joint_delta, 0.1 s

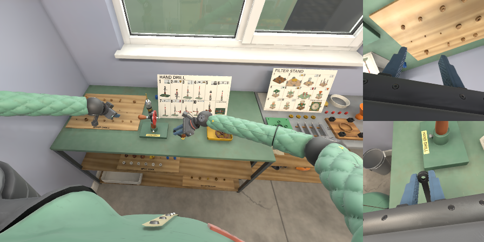R joints 55 21 -94 85 -75 35 -66, 652 195 91, -18 76 -62, 97 25 3, 20. L joints 76 81 -116 112 27 -38 -135, 642 578 169, 55 10 -83, 31 90 32, 60. Torso joints 903. Base. Camera 136 25 895, 59 15 -79, 25 -97 0

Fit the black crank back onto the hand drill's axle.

R438488585464590528371480 L500500500499500500500500 B500500500
